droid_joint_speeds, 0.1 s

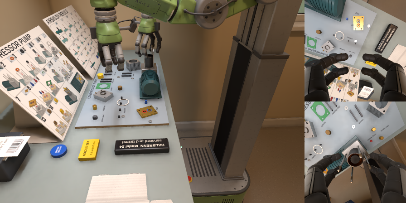R joints -31 -36 69 77 125 141 -77, 360 -31 967, 0 0 -100, -60 -80 -1, 69, tips 19 -42 143, 18 43 144, -18 43 144, -18 -43 144. L joints 6 -16 72 57 121 147 45, 489 238 1010, 0 0 -100, -34 94 -1, 30, tips 18 23 131, 18 -23 130, -18 -23 130, -18 23 130. Torso joints 820. Base. Camera 390 846 1278, -4 -83 -55, -100 5 0

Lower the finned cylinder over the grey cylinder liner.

[0.04, -0.26, 0.75, -0.25, -0.44, 0.55, -0.49, 0.40, 0.000, 0.000, 0.000, 0.000, 0.000, 0.000, 0.000, 0.000, 0.000, 0.000, 0.000, 0.000, 0.00, 0.00, 0.00, 0.00, 0.00, 0.00, 0.00, 0.76, 0.000, 0.000, 0.000, 0.000, 0.000, 0.000, 0.000, 0.000, 0.000, 0.000, 0.000, 0.000, 0.000, 0.000, 0.000, 0.00]
